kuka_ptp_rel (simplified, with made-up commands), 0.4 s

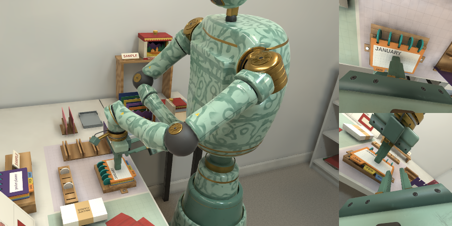R joints 51 17 -120 105 0 -123 -75, 385 -33 875, 98 13 -17, 22 -61 76, 24. L joints 64 14 -84 84 93 -102 -74, 439 33 847, -1 0 -100, 8 -100 0, 0. Torso joints 376. Base. Camera 629 980 1546, -33 -83 -44, -94 33 8

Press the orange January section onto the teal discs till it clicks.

R: PTP_REL {A1 1.06, A2 8.71, A3 11.37, A4 11.20, A5 8.98, A6 8.75, A7 6.79}
L: PTP_REL {A1 -1.40, A2 -0.96, A3 0.00, A4 -2.93, A5 -1.98, A6 1.94, A7 -2.46}
L: GRIP(0.3)
SET_base({forward 0.0, left 0.1, turn_left 0.05})
